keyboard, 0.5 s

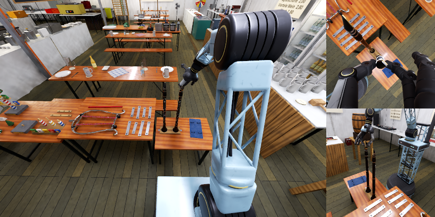R 165 541 795, -26 91 31, 73 -2 68, 17, tips 0 -22 175, 30 93 177, 0 19 178, -30 93 177. Base. Camera 1207, 0 71 70, 100 0 0

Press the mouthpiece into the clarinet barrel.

> a4 f12 w5 e1 x15 index 0 1 -1 ring 0 1 -1
